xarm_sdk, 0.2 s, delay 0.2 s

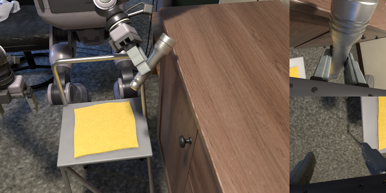R 521 -203 648, 0 0 -100, 0 100 0, 94. L 580 194 820, 68 43 -60, 73 -31 61, 29. Camera 1126 123 1277, -70 9 -71, 13 99 0
right.set_servo_cartesian([520.7, -202.5, 648.2, -180.0, 0.0, -180.0])
right.set_gripper_position(850)
left.set_servo_cartesian([580.3, 193.7, 819.5, 134.4, -31.8, 95.2])
left.set_gripper_position(262)

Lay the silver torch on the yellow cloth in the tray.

right.set_servo_cartesian([520.7, -202.6, 648.4, -180.0, 0.0, -180.0])
left.set_servo_cartesian([559.2, 156.7, 773.4, 162.7, -44.4, 62.7])
left.set_gripper_position(1)
